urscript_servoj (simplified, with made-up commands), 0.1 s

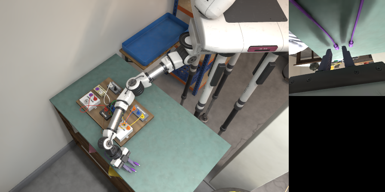R joints -20 72 -83 48 -62 76 93, 585 556 25, -59 40 -70, -56 -83 0, 28. Torso joints 690. Base. Camera 561 946 1385, -5 -54 -84, -100 5 2
servoj([-0.3452, 1.2498, -1.4566, 0.8360, -1.0854, 1.3238, 1.6226])
rq_move(190)
set_torso([0.690])
set_base([0.000, 0.000, 0.0000])

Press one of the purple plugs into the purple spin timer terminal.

servoj([-0.3491, 1.2429, -1.4594, 0.8285, -1.0881, 1.3193, 1.6156])
